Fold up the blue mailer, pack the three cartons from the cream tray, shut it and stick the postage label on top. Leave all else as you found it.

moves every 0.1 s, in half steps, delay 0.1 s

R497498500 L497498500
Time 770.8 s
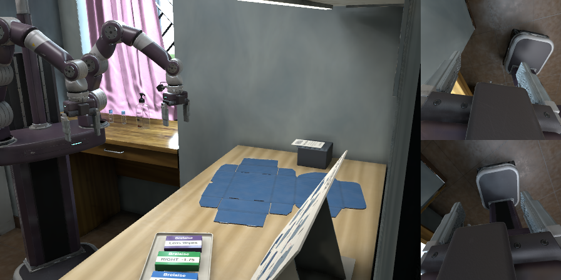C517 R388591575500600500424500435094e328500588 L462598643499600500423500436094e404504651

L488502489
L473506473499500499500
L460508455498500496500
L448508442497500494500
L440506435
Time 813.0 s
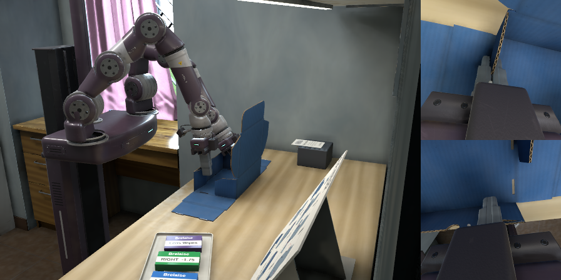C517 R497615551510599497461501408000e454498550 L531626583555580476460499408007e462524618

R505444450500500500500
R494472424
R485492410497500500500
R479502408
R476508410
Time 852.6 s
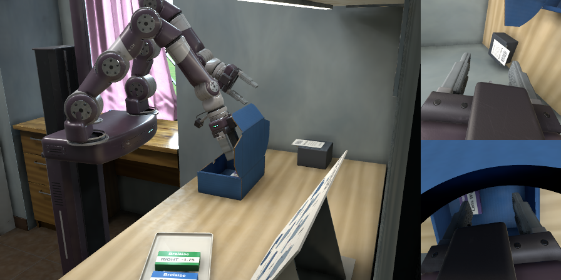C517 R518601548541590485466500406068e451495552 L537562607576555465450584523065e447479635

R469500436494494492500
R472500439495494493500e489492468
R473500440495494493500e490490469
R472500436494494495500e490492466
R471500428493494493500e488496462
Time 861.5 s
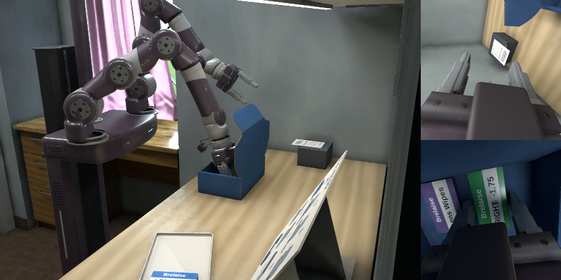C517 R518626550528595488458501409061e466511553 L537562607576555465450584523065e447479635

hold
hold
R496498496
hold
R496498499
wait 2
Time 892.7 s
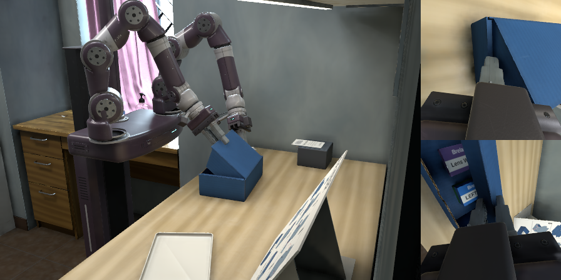C517 R510594555563574476569433474017e442490560 L528610583513581443450455426000e498498625

R490528505
R485542508500500500491
R485544508500498500497
R486540506500498503505
R492526503502500504500
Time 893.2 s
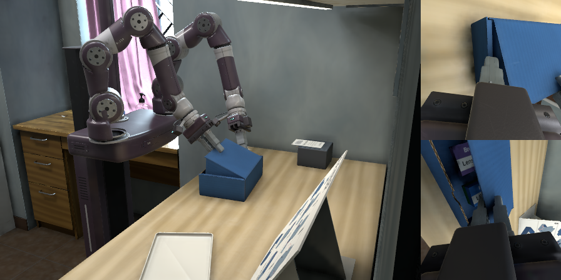C517 R506603557564573476569432475018e446496563 L528610583513581443450456426000e498498625

R499510501
hold
hold
R501500499500500500500 L501500499500500500500
hold
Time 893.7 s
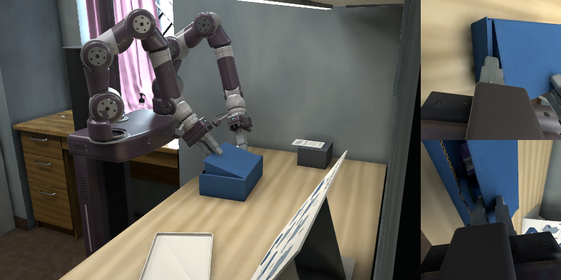C517 R505604557564574476569432474018e446496563 L528610583513581442450455426000e498498625

hold
R500500500
hold
L500502500
R499508501 L500510503503500500500
R496516504502500504508 L500516503504500501500
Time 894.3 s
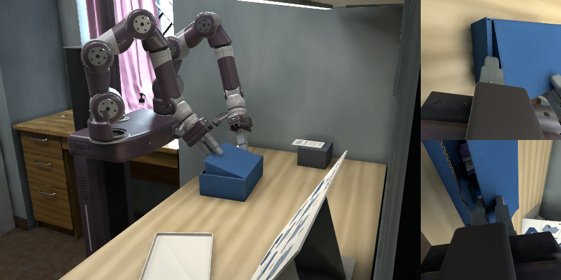C517 R505604557564573476569432474018e446497563 L529610583513581443450456426000e498498625

R493516505505498515500 L500518503
R490510505508498527519
R487506505513500533500
R485506505514500535515
R483506506513500533500
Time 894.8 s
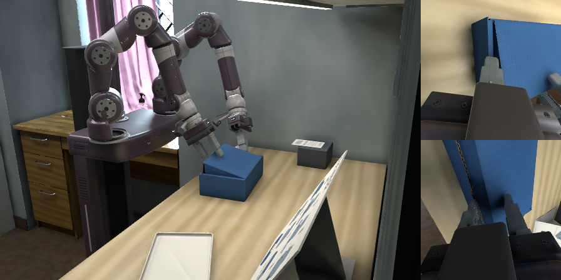C517 R502607558544588483583453470058e449492561 L529610583513581443450455426000e498499625

R485506508511500529508 L499514501
R485514508510500525500 L500502506
R486520506507500520500 L503488511
R492522503505500510500 L508464518
R493522502 L505448524501500499540
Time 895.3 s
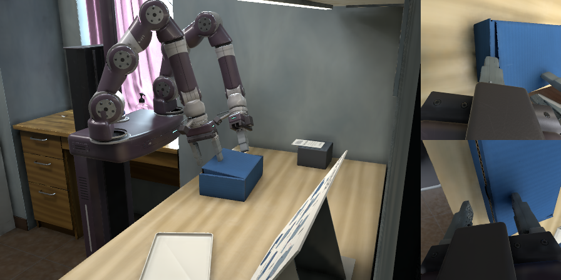C517 R499611560526596491590472467066e458491561 L530607586512582444450456425000e496496627

R494520500 L505448527
R497518500 L508454524
R497514500 L506466517
R497510500 L503478511
L500490506
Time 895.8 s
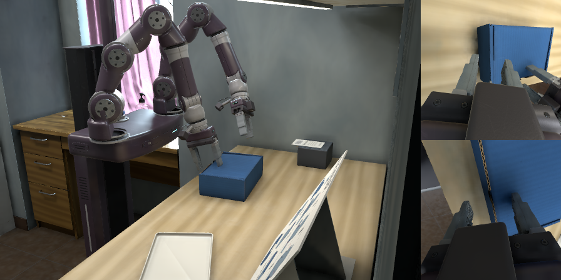C517 R498614560527596490590471467066e459494561 L532596591513582444450456425040e490489632

hold
hold
hold
L499498499
R497500500 L489500503
R497486500 L474504511
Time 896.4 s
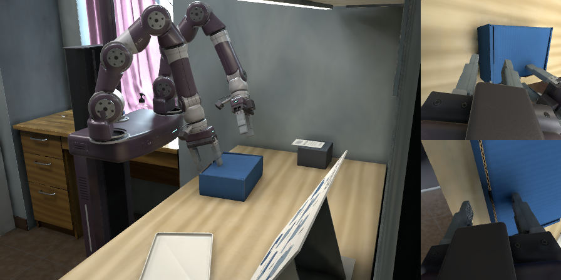C517 R498614560527596490590471467066e459493561 L531596592512582444450456425040e489489632

R499466499500500503500 L461506519
R497450497 L456506522
R496442499 L453506522
R518452516500500497479 L446506524
R556474546502498491500 L439508528
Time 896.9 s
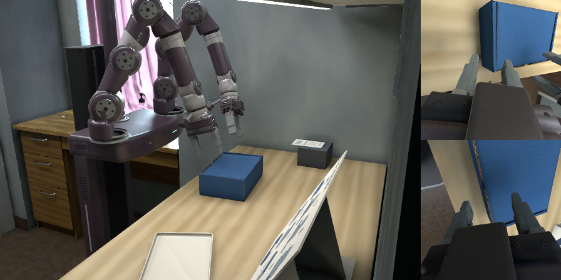C517 R500602561527596490590471467060e451486560 L519598598513582444450457425040e483487635

R585488564502496486500 L442510528
R594492569502496483500 L450510525e485496511
R594492569503498481500 L467508516
R595490568503498481500 L485504505
R595490568502496480500
